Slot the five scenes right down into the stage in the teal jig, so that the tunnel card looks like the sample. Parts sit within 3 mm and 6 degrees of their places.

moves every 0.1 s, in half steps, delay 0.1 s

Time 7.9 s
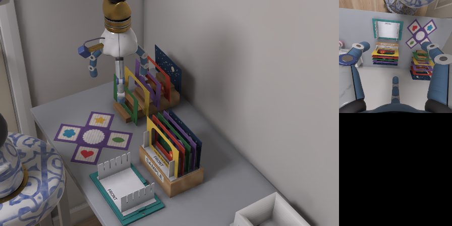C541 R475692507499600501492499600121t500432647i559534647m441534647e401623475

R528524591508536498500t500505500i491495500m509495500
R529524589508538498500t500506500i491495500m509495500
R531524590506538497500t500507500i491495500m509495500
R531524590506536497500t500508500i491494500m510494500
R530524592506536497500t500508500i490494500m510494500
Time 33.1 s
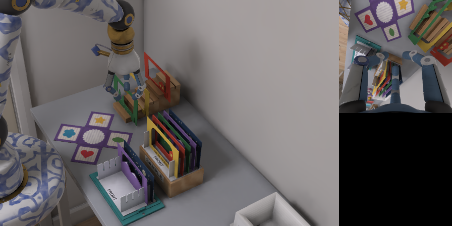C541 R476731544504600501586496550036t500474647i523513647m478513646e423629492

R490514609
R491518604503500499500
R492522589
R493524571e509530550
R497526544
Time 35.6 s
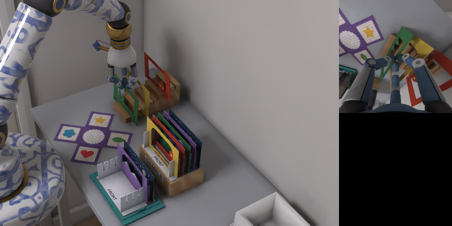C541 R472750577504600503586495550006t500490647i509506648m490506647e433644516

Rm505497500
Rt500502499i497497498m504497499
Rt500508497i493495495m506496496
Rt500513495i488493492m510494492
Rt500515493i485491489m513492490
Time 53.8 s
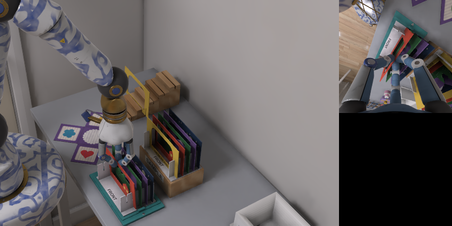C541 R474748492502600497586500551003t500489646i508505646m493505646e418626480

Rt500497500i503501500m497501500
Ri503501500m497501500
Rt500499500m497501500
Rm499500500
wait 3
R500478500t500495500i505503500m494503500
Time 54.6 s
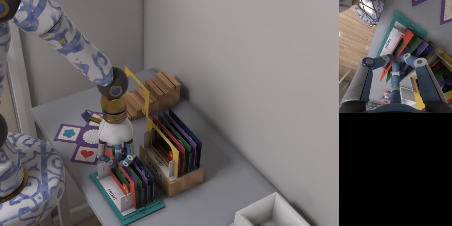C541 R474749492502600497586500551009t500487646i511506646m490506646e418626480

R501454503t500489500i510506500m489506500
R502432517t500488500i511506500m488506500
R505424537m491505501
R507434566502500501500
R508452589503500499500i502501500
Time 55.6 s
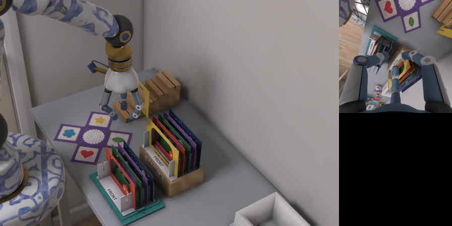C541 R476729521503600498586499550036t500474646i522513646m478513647e415626484

R511504609505500498500
R511504609
R511504609504500497500
R513504610504500497500
R511504609504500497500
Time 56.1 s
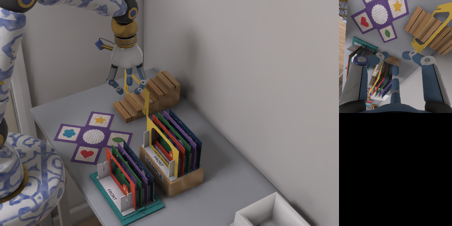C541 R478730550504600500586497550036t500474646i522513646m478513647e424631498

R512504607
R510508602504500497500
R507514586
R506518567
R506522540
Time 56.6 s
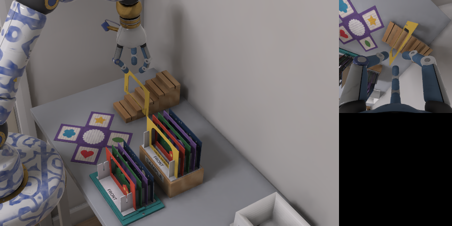C541 R480732577504600501587495550036t500474646i522513646m478513647e431642514

R504524518
R502516505
R500506500
hold
hold
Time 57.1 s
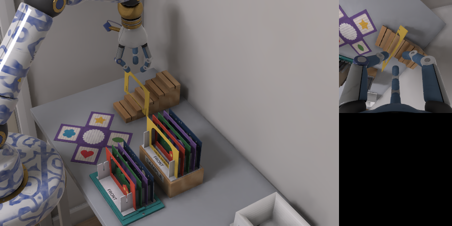C541 R481736582505600502587495550036t500474646i522513646m478513647e433646518

R502518501t500502500i498499500m502498500
R502536501502498501500t500504500i496498500m504497500
R502542501t500504500
R501534498t500504500i496498500m505498500
R499526497t500504500i496498500m505498500
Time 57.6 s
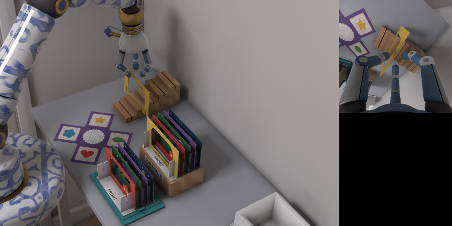C541 R481742583504600503586495550030t500477646i520511646m480511647e434647519

R500516500t500504500i496498500m505498500
R500508500t500504500i496498500m505497500
Rt500504500i496498500m505497500
Rt500504500i496498500m505497500
Rt500504500i496498500m505497500
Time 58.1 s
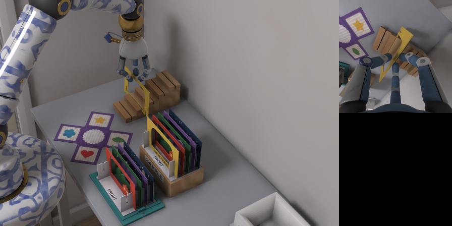C541 R481746583504600503586495550017t500483646i515509646m487508647e435649520

Rt500504500i496497500m505497499
Rt500504500i496497500m505497499
Rt500504500i496497500m505497500
Rt500504500i496498500
Rt500499500i495497500m499500500
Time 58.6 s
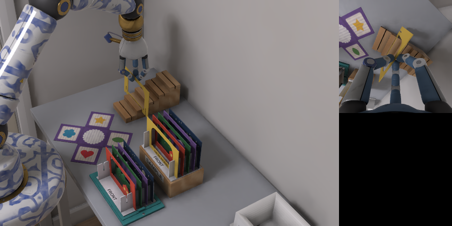C541 R481746583504600503586495550004t500488647i509505647m493504647e435649520

Ri495497500
Rt500505498i494497497m507495496
Rt500510496i490494493m513492493
Rt500513494i487493490m517491490
hold
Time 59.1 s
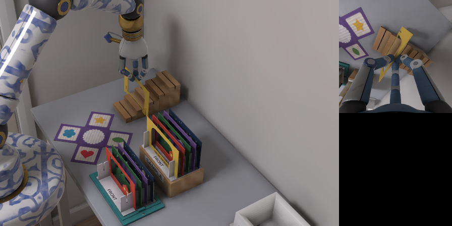C541 R481746583504600503586495550001t500489647i506504647m494503647e435649520

Ri487493491m515491490
hold
R500496500
R500476500
R500452500
R500424496
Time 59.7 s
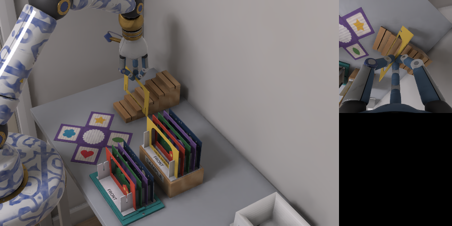C541 R481744583504600503586495550000t500490646i506504647m495503647e435648520

R499404490
R497394480
R494394469497500501500
R493404450
R492418432
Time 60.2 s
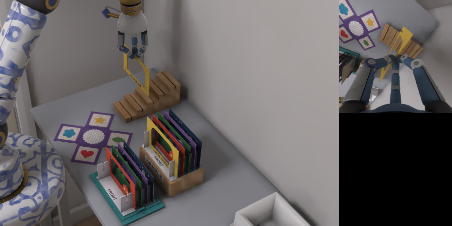C541 R480720578505600503586495551000t500490646i506503646m495503647e430640512

R490440410498500504500
R488462397
R486482389
R485496387496500503500
R485502387496498503500
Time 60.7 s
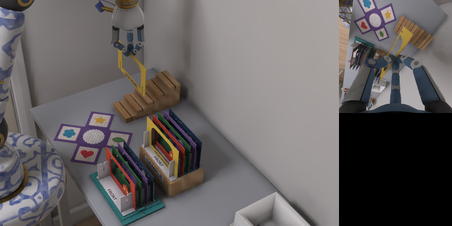C541 R478706555504600502586496551000t500490646i506503646m495503647e420629495

R485504387
R484504384496500503500
R484506384
R486506385496500503500
R485506387
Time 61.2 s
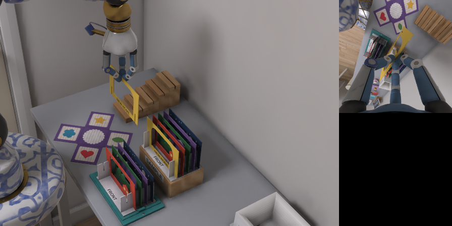C541 R474706526503600501586497552000t500490646i506503646m495503647e408624480

R485510387496498503500
R486518389
R487538399
R487558415
R490572444
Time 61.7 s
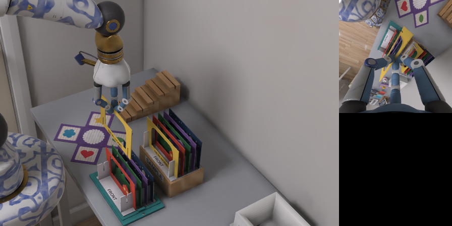C541 R471711497502600500585499553000t500490646i506503646m495503647e397623471

R495574472
R499562490
R499548497
R498530499
R500520500
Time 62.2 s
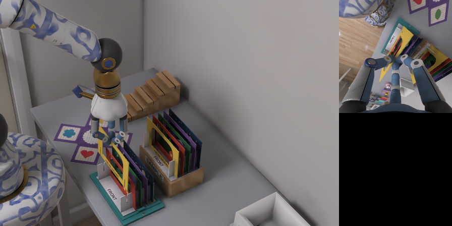C541 R470728489501600499585499553000t500490646i506503646m495503647e401623473

R500510500
R500506500
hold
hold
hold
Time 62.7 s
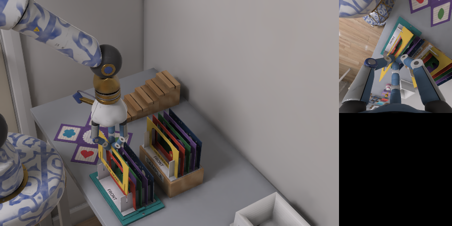C541 R470731489501600499585499552000t500490646i506503646m495503647e403623473

R500502500500500496500
R498506499502502492500
R496506498501502494500
R498508499500502496500
R500514500
R500522500
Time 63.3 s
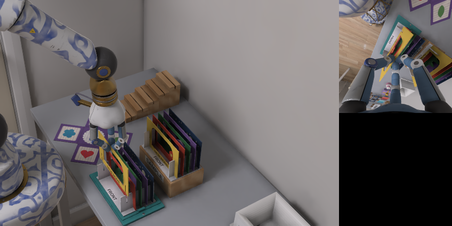C541 R470732489506600499586495551000t500490646i506503646m495503647e401623473

R500528500
R500532500
R498532499
R498534499
R500532500
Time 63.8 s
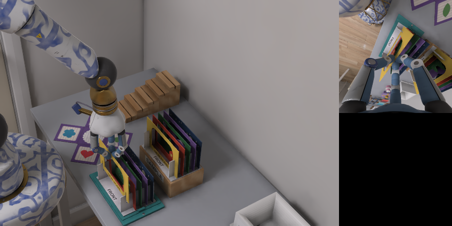C541 R470740489506600499586495551000t500490646i506503646m495503647e406624475

R500530500
R498526499
R499522497
R501514498
R500508500
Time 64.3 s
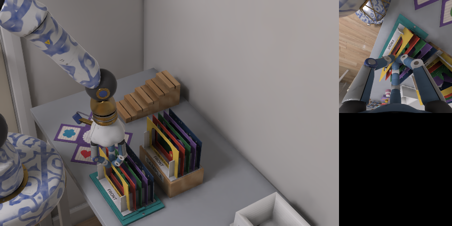C541 R470747489506600500586495551000t500490646i506503646m495503647e412625478

R500504500
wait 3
Rt500506498i493496496m508495496
Rt500499500i499500500m501500500
Ri501500500m499500500
Rt500498499i501501499m499501499
Rt500498499i502501499m498501499
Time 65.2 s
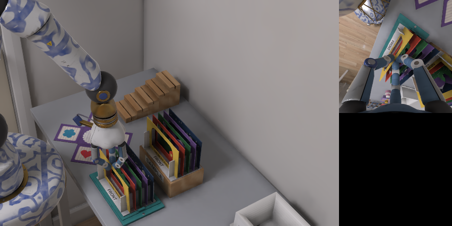C541 R470749489506600500586495551002t500489647i507504647m494504647e413625478

Rt500498500m497501500
Rt500497500i503501500m496501500
Rt500499500i503501500m497501500
Ri502501500
Ri502501500m498501500
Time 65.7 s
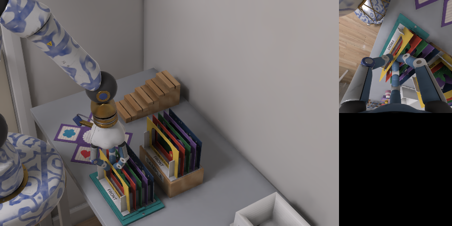C541 R470749489506600500586495551009t500485646i510506646m490506647e413625478

Rm498501500
hold
hold
R500478500t500495500i505503500m494503500
R499452502t500489500i510506500m490506500
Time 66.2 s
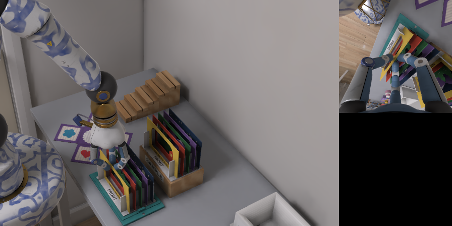C541 R470749489506600500586495551012t500486646i512507646m488507647e413625478

R493424501502498501500t500485500i514508500m486508500
R491410500503498504500
R485412499
R480426498502500505500
R479446500
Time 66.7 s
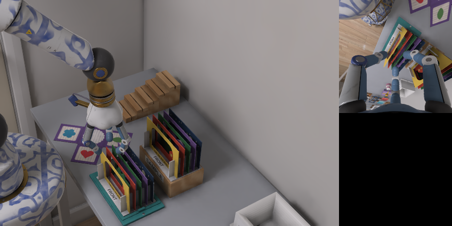C541 R468730489505600501585495552043t500471646i525514646m475515647e398623471

R485464499
R494482499501498503500
R498492499
hold
hold
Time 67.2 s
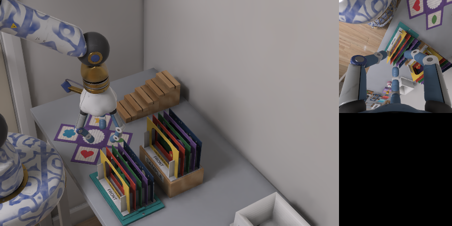C541 R464721489503600501585497553045t500470646i526515646m474515647e391624468

hold
hold
hold
hold
hold
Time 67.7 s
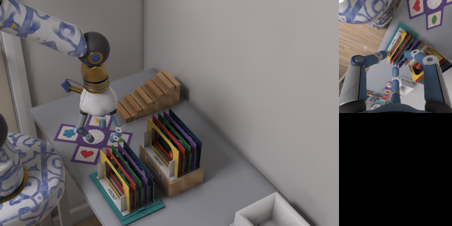C541 R464721489503600501585497553045t500470646i526515646m474515647e392624468

hold
hold
hold
hold
hold
